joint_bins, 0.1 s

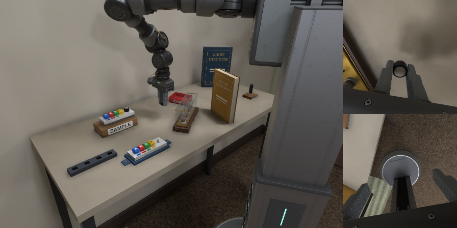R joints 119 6 -118 128 -54 9 -153, 379 -78 283, 0 0 -100, 0 -100 0, 110. L joints 77 96 -125 122 -46 -22 73, 191 534 75, 0 0 -100, 55 84 0, 23. Torso joints 926. Camera -782 214 541, 85 24 -46, 27 -96 0

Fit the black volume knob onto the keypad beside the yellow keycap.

128 128 128 128 128 128 128 255 112 136 124 134 149 122 114 0 128
